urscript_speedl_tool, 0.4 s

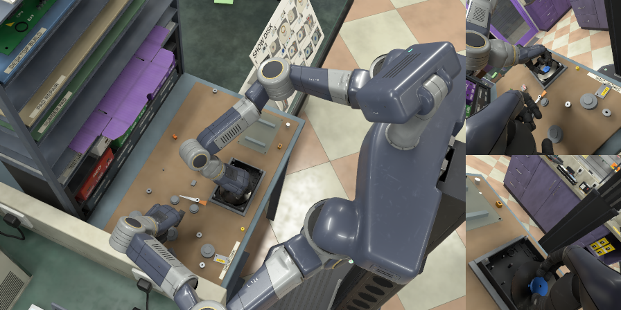R 44 1440 680, -1 100 0, 99 1 -12, 25, tips 15 26 124, 24 66 125, 7 67 125, -9 40 60, -21 40 54. L -134 1375 513, 0 100 0, -58 0 -82, 21, tips 17 -21 107, 17 -72 108, 6 -44 74, -10 -41 66, -22 -39 59. Base. Camera 2359, 2 88 48, 100 -3 0

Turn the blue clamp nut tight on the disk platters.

speedl(in_tool([-0.001, 0.000, 0.000, -0.02, 0.00, 1.27]), a=5) # right
rq_move(227) # right
set_thumb([0.000, 0.000, 0.000]) # right
set_index([0.000, 0.000, 0.000]) # right
set_middle([0.000, 0.000, 0.000]) # right
set_ring([-0.002, 0.002, -0.004]) # right
set_little([-0.001, 0.002, -0.003]) # right
speedl(in_tool([0.000, 0.000, 0.000, 0.00, 0.00, 0.00]), a=5) # left
rq_move(198) # left
set_thumb([0.000, 0.000, 0.000]) # left
set_index([0.000, 0.000, 0.000]) # left
set_middle([0.000, 0.000, 0.000]) # left
set_ring([0.000, 0.000, 0.000]) # left
set_little([0.000, 0.000, 0.000]) # left
set_base([0.000, 0.000, 0.000])
